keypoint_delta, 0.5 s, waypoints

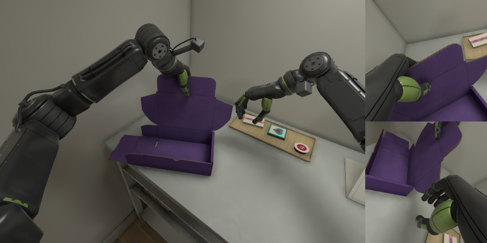R 221 355 452, -11 99 -4, -85 -8 52, 32, tips 15 26 124, 21 72 125, 4 74 125, -12 72 122, -28 74 109. L 15 301 509, 23 97 -8, -25 -2 -97, 0, tips 16 -53 121, 21 -65 124, 4 -64 124, -12 -64 121, -28 -89 109. Base. Head 17 39. Camera 522, 0 63 77, 100 0 0

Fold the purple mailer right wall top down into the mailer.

R500504546496500500510502498t500499501i500498500m500495499r500498500l500498500 L501510501500500495500501495t503478486i500515495m500509497r500501500l500500500 B500500500 E500500
